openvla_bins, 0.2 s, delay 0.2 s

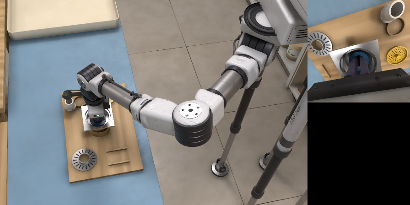R -189 60 1319, -2 60 80, -18 -79 58, 9. Base. Camera 1156, 2 -60 -80

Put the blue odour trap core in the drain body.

128 128 128 128 128 128 14 128 128 128
